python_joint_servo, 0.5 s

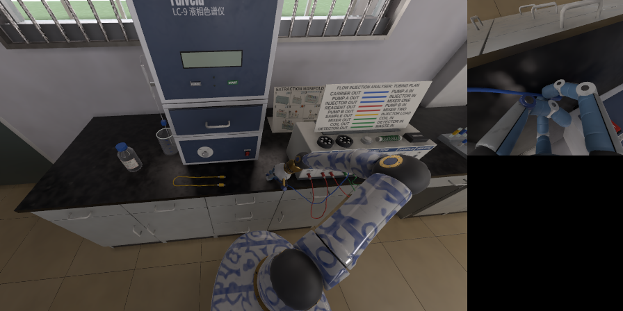R joints -115 -59 -130 109 -36 24 -51, 528 -105 1, 30 35 -88, 57 67 47, 14, tips 0 28 101, 8 -1 129, -8 0 129. Torso joints 544. Base. Head -5 47. Camera 19 144 748, 68 -6 -73, -9 -100 0
arm.servo_j([-2.013, -1.035, -2.267, 1.910, -0.620, 0.416, -0.894])
arm.gripper.move(0.014)
arm.move_thumb(0.000, 0.028, 0.101)
arm.move_index(0.008, -0.001, 0.129)
arm.move_middle(-0.008, 0.000, 0.129)
torso.move(0.544)
base.move(0.000, 0.000, 0.000)
head.move(-0.086, 0.821)

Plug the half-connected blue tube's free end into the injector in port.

arm.servo_j([-1.977, -1.003, -2.234, 1.932, -0.606, 0.439, -0.896])
arm.gripper.move(0.013)
arm.move_index(-0.008, -0.001, 0.116)
arm.move_middle(0.007, -0.001, 0.116)
